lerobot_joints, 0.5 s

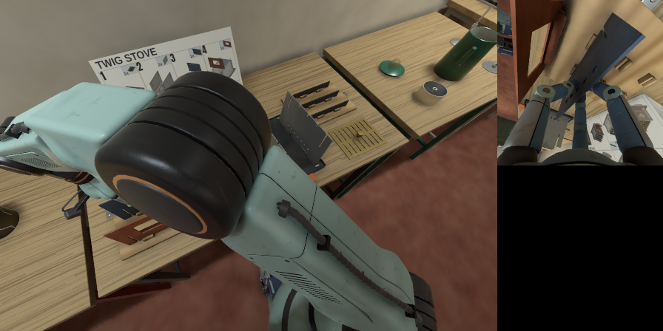R joints -63 38 75 -19 75 51, 271 465 100, 4 -25 -97, 94 33 -4, 4, tips 0 -11 148, 8 6 148, -8 5 148. Torso joints 197. Camera 41 202 615, 47 -6 -88, -12 -99 0
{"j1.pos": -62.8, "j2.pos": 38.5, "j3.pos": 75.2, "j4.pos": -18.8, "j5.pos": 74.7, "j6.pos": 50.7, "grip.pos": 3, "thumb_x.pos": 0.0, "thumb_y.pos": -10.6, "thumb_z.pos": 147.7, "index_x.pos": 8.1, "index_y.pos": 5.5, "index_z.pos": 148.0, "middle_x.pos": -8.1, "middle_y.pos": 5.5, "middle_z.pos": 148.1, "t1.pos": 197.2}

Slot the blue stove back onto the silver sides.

{"j1.pos": -62.8, "j2.pos": 38.5, "j3.pos": 75.2, "j4.pos": -18.8, "j5.pos": 74.7, "j6.pos": 50.7, "grip.pos": 29, "thumb_x.pos": 0.0, "thumb_y.pos": 20.9, "thumb_z.pos": 123.6, "index_x.pos": -28.1, "index_y.pos": -16.2, "index_z.pos": 110.3, "middle_x.pos": 28.5, "middle_y.pos": -16.1, "middle_z.pos": 110.3, "t1.pos": 197.2}
